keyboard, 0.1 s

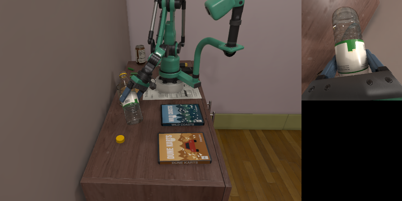R -98 420 666, -57 77 -27, -52 -60 -61, 59. Camera 527, -2 54 84, 100 4 0

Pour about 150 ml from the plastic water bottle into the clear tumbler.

> a1 w4 k4 e1 l1 x3
